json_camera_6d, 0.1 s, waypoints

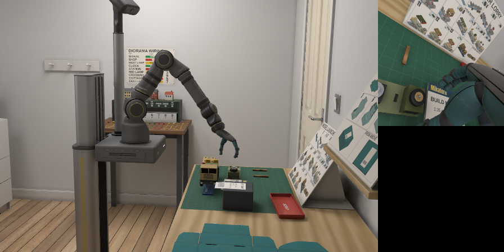R 181 128 1941, -2 99 16, 81 11 -58, 66, tips 13 -1 105, 17 78 106, 4 79 105. Base. Camera 566, 1 -99 -17
{"arm": {"position": [0.181, 0.128, 1.941], "rotation": [0.590, -0.115, 0.799, 0.807, 0.113, -0.580], "gripper": 0.066, "thumb": [0.013, -0.001, 0.105], "index": [0.017, 0.078, 0.106], "middle": [0.004, 0.079, 0.105]}, "base": [0.000, 0.000, 0.000]}

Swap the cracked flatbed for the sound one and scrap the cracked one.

{"arm": {"position": [0.196, 0.129, 1.937], "rotation": [0.353, -0.150, 0.924, 0.936, 0.069, -0.346], "gripper": 0.066, "thumb": [0.013, 0.000, 0.105], "index": [0.017, 0.078, 0.106], "middle": [0.004, 0.078, 0.105]}, "base": [0.000, 0.000, 0.000]}
